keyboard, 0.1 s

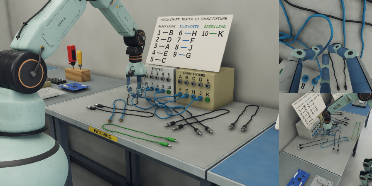R -25 355 1312, 0 100 1, -72 -1 69, 13, tips 0 -14 147, 12 7 147, -13 7 146. Base. Camera 415, -1 26 97, 100 4 0

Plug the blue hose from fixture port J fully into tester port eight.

> x9 thumb 0 1 0 index -1 -1 0 middle 1 -1 0
